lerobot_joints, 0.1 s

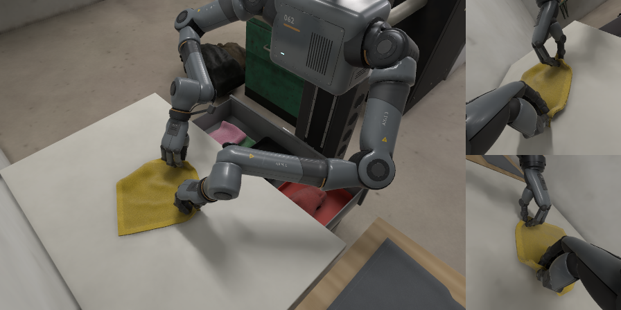R joints 26 61 -53 124 30 -56 46, 512 -133 155, -1 1 -100, 91 42 0, 1, tips 19 43 120, 25 62 124, 6 60 124, -13 56 121. L joints 38 33 -44 93 65 -61 -23, 581 22 141, 1 -3 -100, -34 94 -3, 0, tips 18 -44 119, 25 -60 124, 6 -59 123, -14 -59 121. Torso joints 638. Base. Camera 872 490 953, -46 -49 -74, -73 69 0
{"right_j1.pos": 25.8, "right_j2.pos": 60.8, "right_j3.pos": -53.2, "right_j4.pos": 123.6, "right_j5.pos": 30.0, "right_j6.pos": -55.8, "right_j7.pos": 45.9, "right_grip.pos": 1, "right_thumb_x.pos": 19.1, "right_thumb_y.pos": 43.4, "right_thumb_z.pos": 120.5, "right_index_x.pos": 24.8, "right_index_y.pos": 61.7, "right_index_z.pos": 124.3, "right_middle_x.pos": 5.6, "right_middle_y.pos": 60.3, "right_middle_z.pos": 123.8, "right_ring_x.pos": -13.4, "right_ring_y.pos": 56.2, "right_ring_z.pos": 120.9, "left_j1.pos": 38.3, "left_j2.pos": 32.8, "left_j3.pos": -44.5, "left_j4.pos": 93.3, "left_j5.pos": 64.6, "left_j6.pos": -60.9, "left_j7.pos": -23.2, "left_grip.pos": 0, "left_thumb_x.pos": 18.0, "left_thumb_y.pos": -44.3, "left_thumb_z.pos": 119.2, "left_index_x.pos": 24.7, "left_index_y.pos": -59.8, "left_index_z.pos": 123.5, "left_middle_x.pos": 5.6, "left_middle_y.pos": -59.5, "left_middle_z.pos": 122.7, "left_ring_x.pos": -13.6, "left_ring_y.pos": -59.1, "left_ring_z.pos": 121.3, "t1.pos": 638.1, "forward.pos": 0.0, "left.pos": 0.0, "turn_left.pos": 0.0}

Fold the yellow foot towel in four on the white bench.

{"right_j1.pos": 26.2, "right_j2.pos": 60.1, "right_j3.pos": -53.4, "right_j4.pos": 123.1, "right_j5.pos": 29.8, "right_j6.pos": -56.1, "right_j7.pos": 46.1, "right_grip.pos": 0, "right_thumb_x.pos": 19.4, "right_thumb_y.pos": 58.9, "right_thumb_z.pos": 113.4, "right_index_x.pos": 23.8, "right_index_y.pos": 47.4, "right_index_z.pos": 119.2, "right_middle_x.pos": 5.6, "right_middle_y.pos": 54.3, "right_middle_z.pos": 121.1, "right_ring_x.pos": -13.6, "right_ring_y.pos": 56.7, "right_ring_z.pos": 120.9, "left_j1.pos": 38.3, "left_j2.pos": 32.8, "left_j3.pos": -44.5, "left_j4.pos": 93.2, "left_j5.pos": 64.6, "left_j6.pos": -60.9, "left_j7.pos": -23.3, "left_grip.pos": 0, "left_thumb_x.pos": 19.0, "left_thumb_y.pos": -55.3, "left_thumb_z.pos": 114.2, "left_index_x.pos": 23.7, "left_index_y.pos": -48.8, "left_index_z.pos": 119.5, "left_middle_x.pos": 5.6, "left_middle_y.pos": -54.5, "left_middle_z.pos": 121.7, "left_ring_x.pos": -13.8, "left_ring_y.pos": -57.3, "left_ring_z.pos": 121.3, "t1.pos": 638.1, "forward.pos": 0.0, "left.pos": 0.0, "turn_left.pos": 0.0}
